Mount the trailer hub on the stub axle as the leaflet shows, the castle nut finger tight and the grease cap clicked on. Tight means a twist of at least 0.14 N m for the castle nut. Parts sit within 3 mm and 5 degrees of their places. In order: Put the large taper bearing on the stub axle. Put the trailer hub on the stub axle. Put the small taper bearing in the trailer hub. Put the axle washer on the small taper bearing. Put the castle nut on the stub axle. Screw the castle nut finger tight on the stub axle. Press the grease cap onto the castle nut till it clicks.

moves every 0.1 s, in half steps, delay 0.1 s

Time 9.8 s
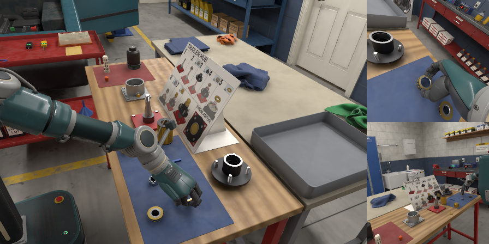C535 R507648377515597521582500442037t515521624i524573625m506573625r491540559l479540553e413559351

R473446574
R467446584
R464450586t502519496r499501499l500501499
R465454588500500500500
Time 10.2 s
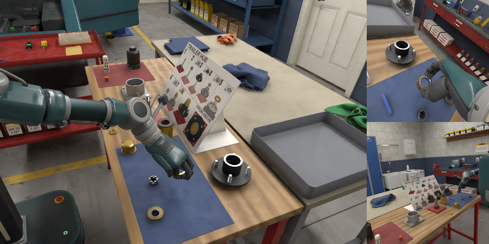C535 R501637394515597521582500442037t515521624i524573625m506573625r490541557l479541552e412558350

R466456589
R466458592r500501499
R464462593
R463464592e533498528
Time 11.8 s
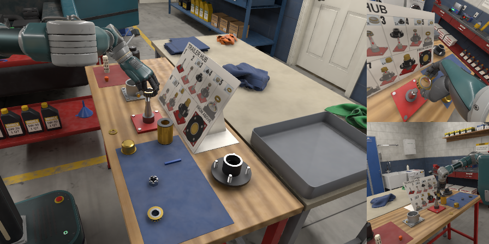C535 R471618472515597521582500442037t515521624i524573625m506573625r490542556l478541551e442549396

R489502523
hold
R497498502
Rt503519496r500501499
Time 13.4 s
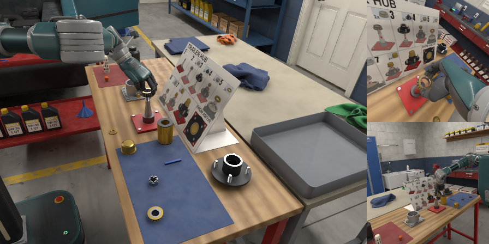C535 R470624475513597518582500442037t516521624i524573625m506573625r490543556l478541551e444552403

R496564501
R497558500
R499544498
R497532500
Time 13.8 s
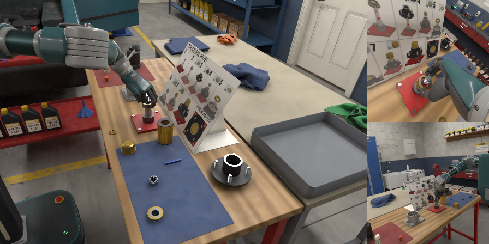C535 R470637475513598518582500442037t516521624i524573625m506573625r490543556l478541551e444558405

R497526502
R497526502t500514497i499493499m500493498
R498522501t500505499i500498499m500498499
R499516498t500499500i500501500m500501500
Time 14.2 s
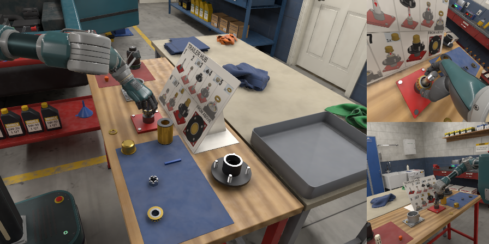C535 R470643476513598518582500442037t516521624i524573625m506573625r490543556l478541551e444561407

R497508500i500501500
Rt501499500i500502500m500502500
Rt500498500i500503500m500503500
Rt500493500i500506500m500506500r500499501l500499501
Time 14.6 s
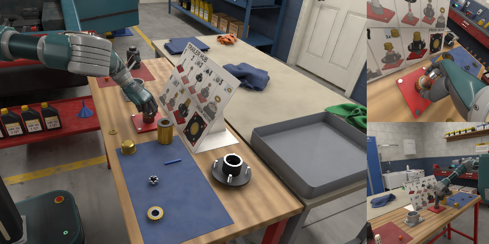C535 R470645475513598518582500442041t516519624i524575625m506575625r490543556l478541551e444562407

Rt500490500i500509500m500509500r500499502l500499504
Rt500492500i500506500r500498506l500499503
Rr500499504l501499506
Rr500497504
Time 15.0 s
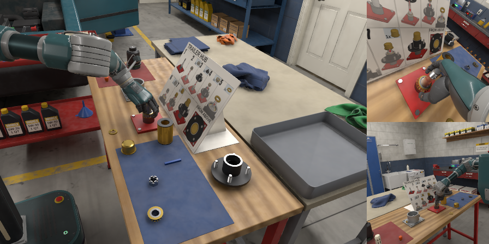C535 R470645475513598518582500442059t516510624i524583625m506584625r490541560l478540555e444562407

R497496500r500498503l501499504
R496480498t499500500i500501500r500499503
R491460491l500500501
R477444472
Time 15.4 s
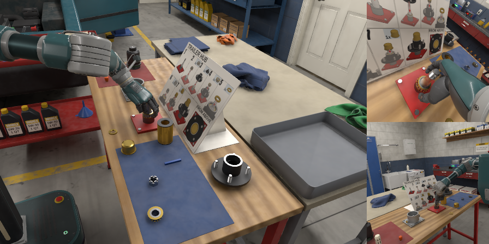C535 R470642475513598518582500442060t515509624i524584625m506584625r490539564l479539559e444560405

R469436454t500498500i500503500m500503500r500501501
R492442439505506496500t500493500i500507500m500507500
R525456430510512490500r500501501
R554470428513516488500t500496500
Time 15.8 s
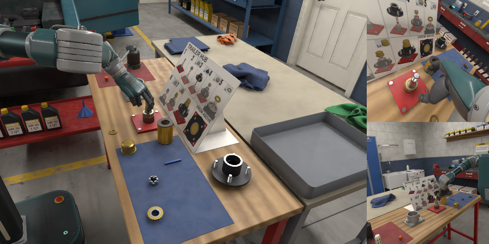C535 R468630464516597520580499440069t515505624i524589625m506589625r490540565l479539560e440554390

R567480429515518487500e470494428
R574486431515520487500
R572490433517520485500
R574494431515518484500
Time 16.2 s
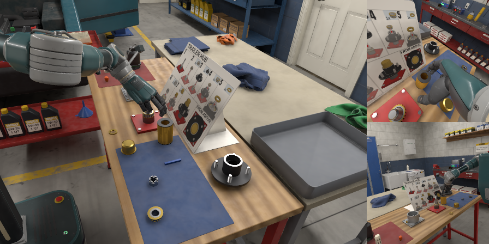C535 R484626449528592528571500429074t515502624i524591625m506591625r490540566l479539560e434554376

R574494429514518482500
R574494431513520483500
R572498433511520482500
R574502431511520482500
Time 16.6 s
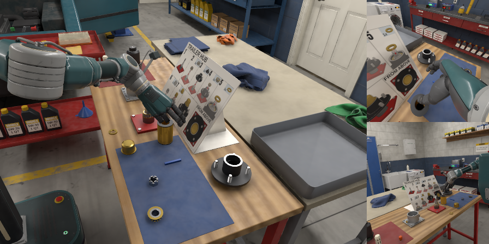C535 R501625434543585532560500420074t515502624i524591625m506591625r490540566l479539560e430557368

R574504431513520481500e495504489
R574506431512518479500
R572508433510518480500
R572514433509520481500
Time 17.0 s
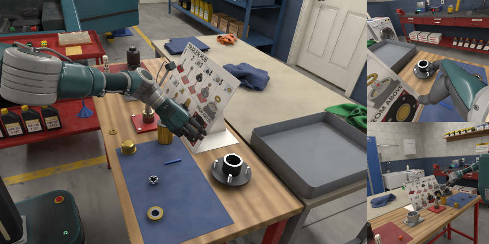C535 R519626419558574532549500413074t515502624i524591625m506591625r490540566l479539560e429558367

R568520438509520481500
R558524448507516482500
R543524461505512486500
R527518476503510490500
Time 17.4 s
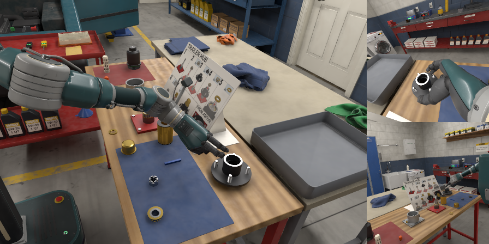C535 R534631406571565528537500407074t515502624i524591625m506591625r490540566l479539560e431563371

R513510488502506493500
R504502495
hold
hold
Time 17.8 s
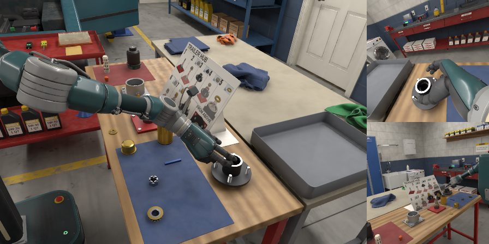C535 R537633403574561527534500406074t515502624i524591625m506591625r490540566l479539560e432564373

hold
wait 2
R514508502
R531518502
R540528503
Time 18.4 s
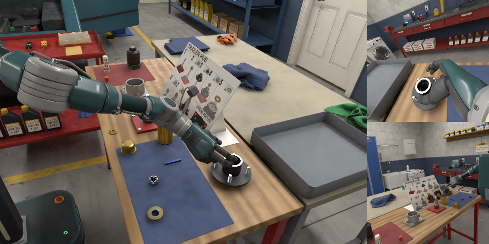C535 R539634403574561527534500406074t515502624i524591625m506591625r490540566l479539560e434566376

R540532503500502500500
R527532503
R510532503
R501534502
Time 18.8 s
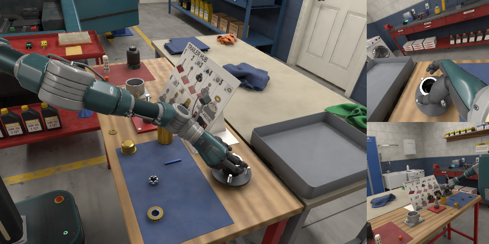C535 R547642404574562527533500406074t515502624i524591625m506591625r490540566l479539560e437572385

R500532500t500503500i500495500m500497500
R500528500t500505500i500493500m500495500
R500518503t500505500i500493500m500495500
R500508503t500505500i500494500m500495500
